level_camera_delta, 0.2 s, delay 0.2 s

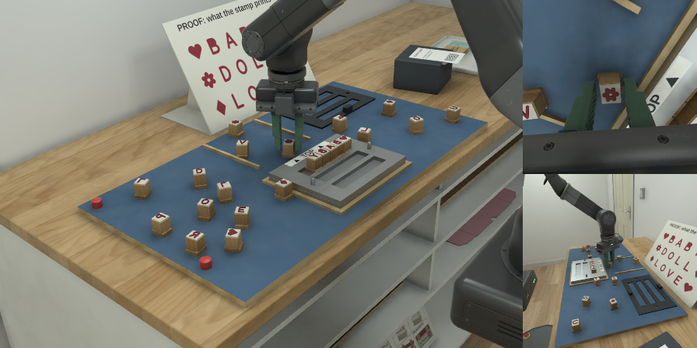R 30 564 1137, 0 100 0, 98 0 -19, 28. Camera 604, -2 48 87, 100 4 0

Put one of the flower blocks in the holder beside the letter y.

R500501500500500500472
